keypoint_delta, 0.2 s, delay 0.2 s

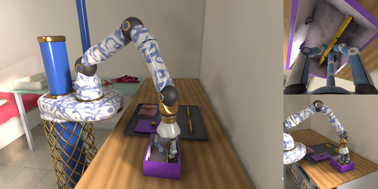R 94 465 606, 1 100 0, 98 -1 -21, 19, tips 0 -18 147, 14 8 147, -15 9 147. Base. Camera 509, -1 32 95, 100 4 0

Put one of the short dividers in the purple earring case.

R499448506501501496510498498t500500500i500500500m500500500
